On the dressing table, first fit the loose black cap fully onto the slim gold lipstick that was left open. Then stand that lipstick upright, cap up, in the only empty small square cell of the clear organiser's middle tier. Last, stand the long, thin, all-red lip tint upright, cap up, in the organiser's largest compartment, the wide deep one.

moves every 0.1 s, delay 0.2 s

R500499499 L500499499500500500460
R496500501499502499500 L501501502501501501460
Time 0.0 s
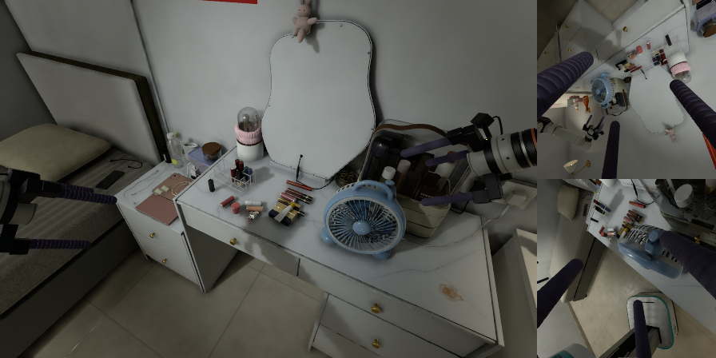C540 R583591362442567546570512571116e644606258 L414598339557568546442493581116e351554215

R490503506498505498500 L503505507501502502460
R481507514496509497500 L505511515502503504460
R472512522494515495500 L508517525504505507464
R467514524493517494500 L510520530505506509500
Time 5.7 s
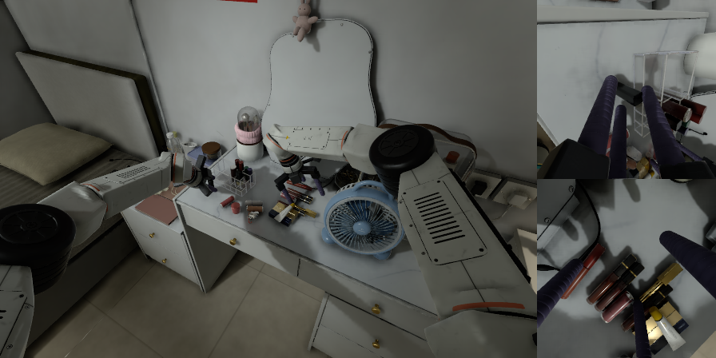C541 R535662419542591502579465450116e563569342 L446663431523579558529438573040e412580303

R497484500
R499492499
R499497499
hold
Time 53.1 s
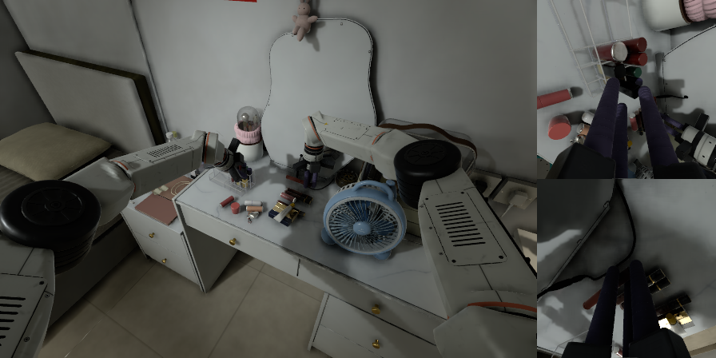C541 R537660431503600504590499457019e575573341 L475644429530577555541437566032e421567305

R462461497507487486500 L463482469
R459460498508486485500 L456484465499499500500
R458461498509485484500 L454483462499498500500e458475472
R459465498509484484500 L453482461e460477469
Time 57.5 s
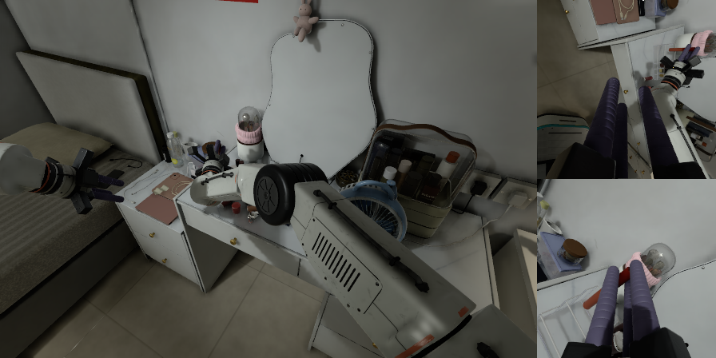C541 R453634455500499600494400499019e510582330 L403616372526578558535437569032e361541243

R501515499
R501513498
R501508498
R502505498
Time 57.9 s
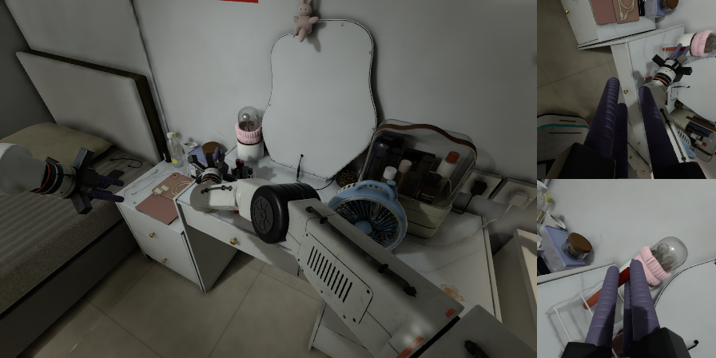C541 R452642455500500600494400500019e509590329 L403616372526578558535437569032e361541243

R502503498
R502502499
R502501498
R502502498
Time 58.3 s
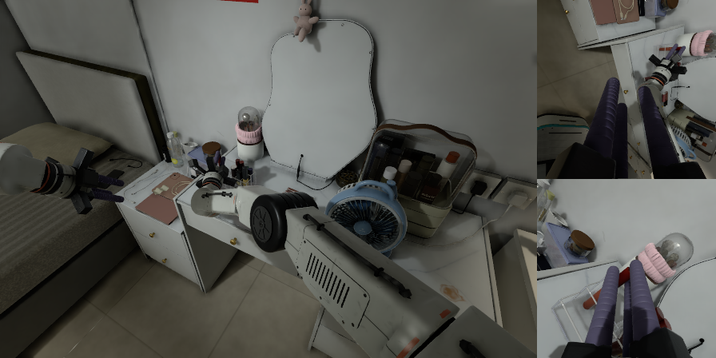C541 R452645455500499600493400499019e509594328 L403616372526578558535437569032e361541243

hold
hold
R502501498499500500517
R502500498
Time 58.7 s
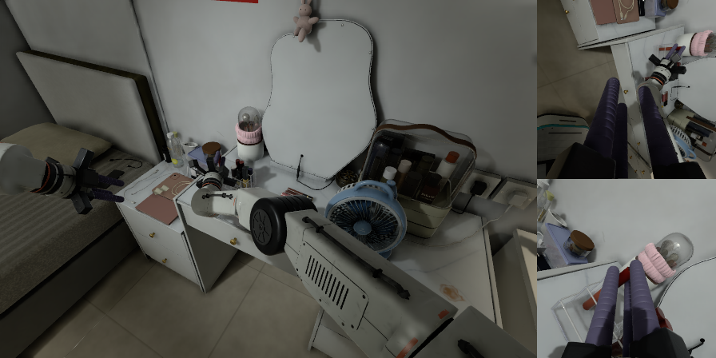C540 R452645455500499600494400499019e509594328 L403616372526578558535437569032e361541243

hold
R501500498500500500500
hold
hold
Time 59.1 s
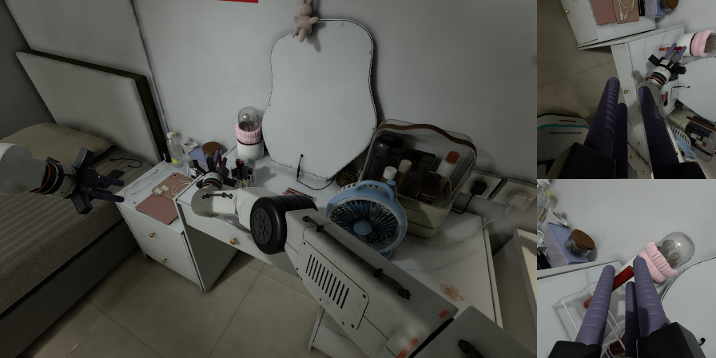C541 R453646455500500600494400500036e509594328 L403616372526578558535437569032e361541243

hold
hold
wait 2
R503497498
hold
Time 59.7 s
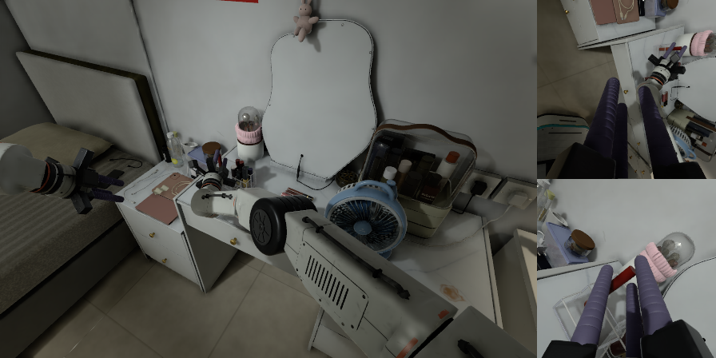C541 R452646455500499600494400499036e509594328 L403616372526578558535437569032e361541243

hold
hold
R501498495
R501498491
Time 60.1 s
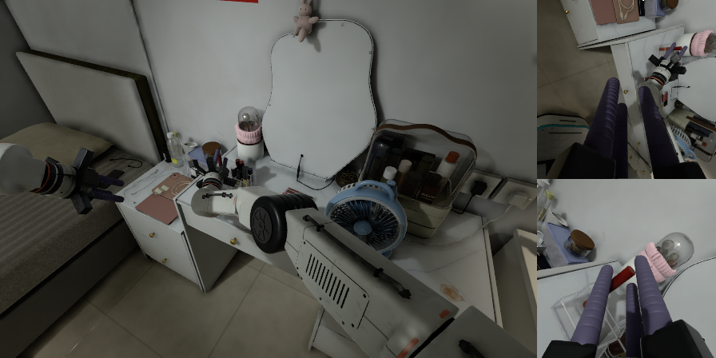C541 R453645455500499600493400499036e509593328 L403616372526578558535437569032e361541243

R502497486
R502497482
R502495478
R501491474
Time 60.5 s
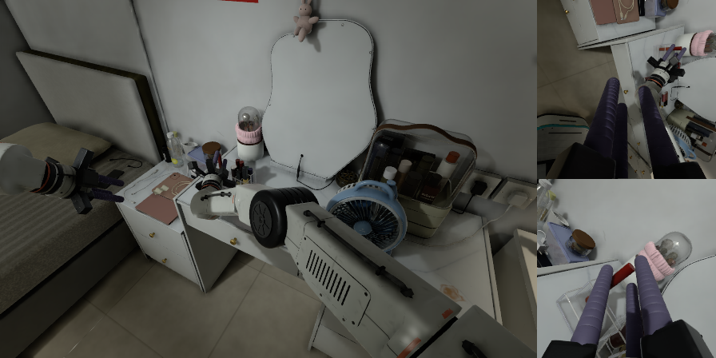C541 R453645450499499600494400499036e508586329 L403616372526578558535437569032e361541243

R502483470
R502477467e503465501
R501472466e506464500
R501471467e503463495
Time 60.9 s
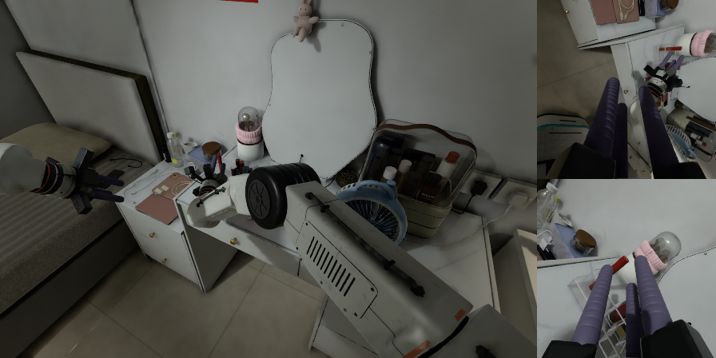C541 R453640438499499600493400499036e508569329 L403616372526578558535437569032e361541243

R501476473e500472494
R501484482e502486498
R501491492e503497501
R501497498
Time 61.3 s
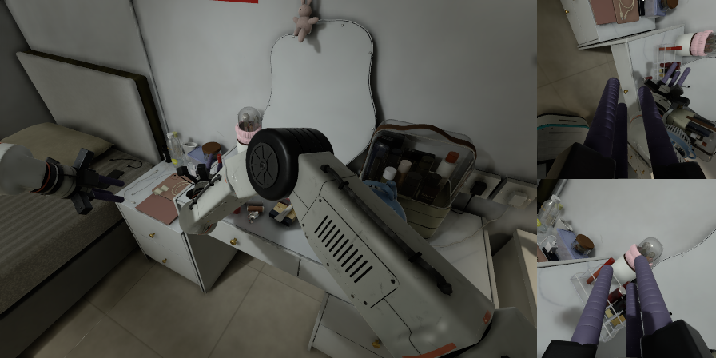C541 R453631427499500600494400500036e509557328 L403616372526578558535437569032e361541243

hold
hold
hold
hold
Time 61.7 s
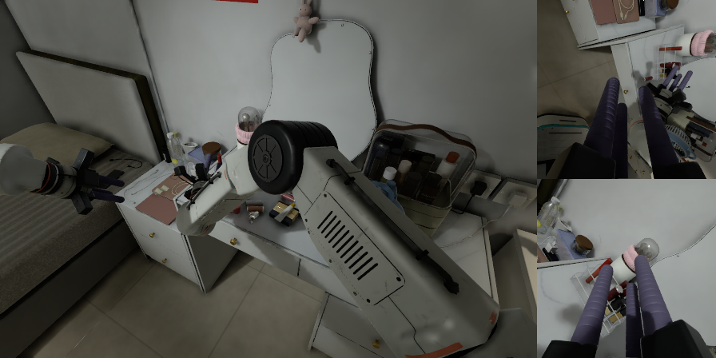C541 R453629425500500600494400499036e510555327 L403616372526578558535437569032e361541243

hold
R500499500
hold
R501499499
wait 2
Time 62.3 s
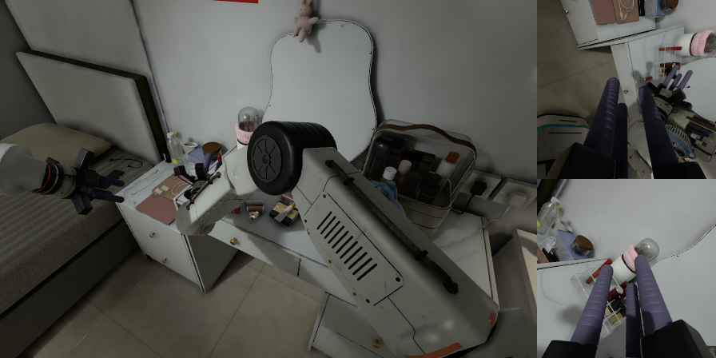C541 R453629425500499600494400499036e510555327 L403616372526578558535437569032e361541243

hold
hold
hold
hold
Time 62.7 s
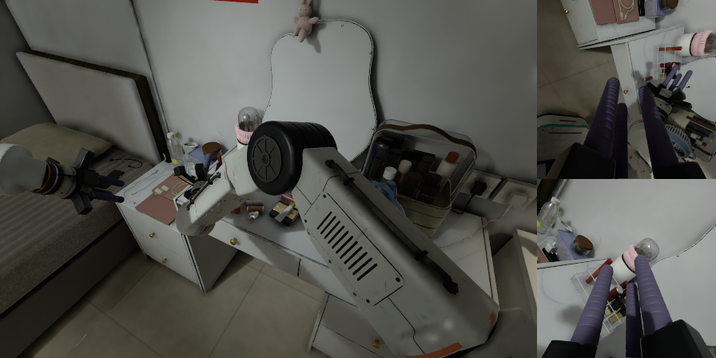C541 R453629425500499600493400499036e510555327 L403616372526578558535437569032e361541243

hold
hold
hold
hold
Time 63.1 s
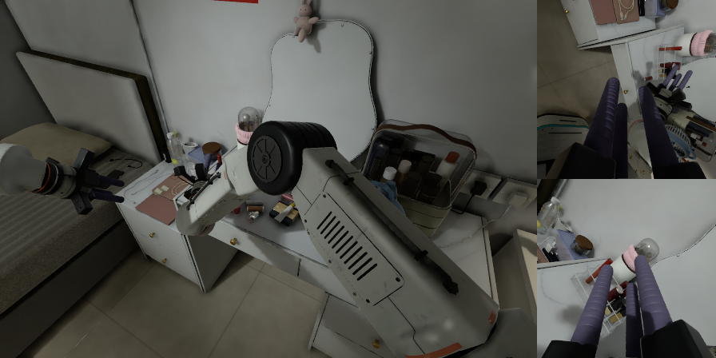C541 R453629425500499600493400499036e510555327 L403616372526578558535437569032e361541243

done
